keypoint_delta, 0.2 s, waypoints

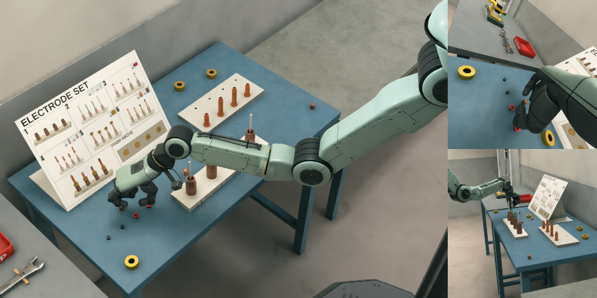R -249 1349 1024, -8 100 0, -99 -8 -12, 14, tips 22 33 128, 23 80 131, 8 52 89, -14 48 80. Base. Camera 1402, 0 74 68, 100 0 0

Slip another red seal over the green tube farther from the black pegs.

R500521500495499499504500500t500500500i500500500m500500500r500500500 B500500500
